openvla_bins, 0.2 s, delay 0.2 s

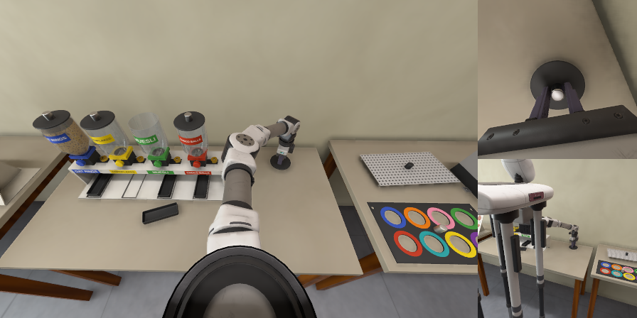R 217 3 936, -1 66 75, 40 -69 61, 29. Base. Head 1 49. Camera 731, 0 -66 -75

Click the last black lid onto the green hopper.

128 122 121 128 128 128 30 128 128 128 128 128
